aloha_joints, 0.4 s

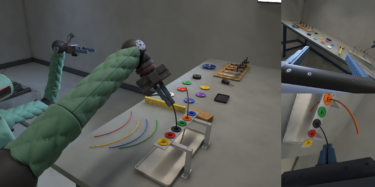R joints 34 133 -5 108 -89 103 -49, 391 -725 1078, 10 -68 -72, 70 -47 54, 3. L joints 73 22 -17 113 -105 74 20, 706 59 1066, 47 -88 -7, -87 -48 15, 110. Torso joints 185. Camera -203 -1061 1408, 72 56 -41, 62 -78 2
[1.276, 0.377, -0.294, 1.973, -1.828, 1.284, 0.344, 1.00, 0.589, 2.323, -0.091, 1.893, -1.548, 1.805, -0.859, 0.03, 0.185]

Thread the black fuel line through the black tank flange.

[1.276, 0.377, -0.294, 1.974, -1.828, 1.284, 0.344, 1.00, 0.587, 2.310, -0.131, 1.973, -1.647, 1.747, -1.081, 0.00, 0.185]
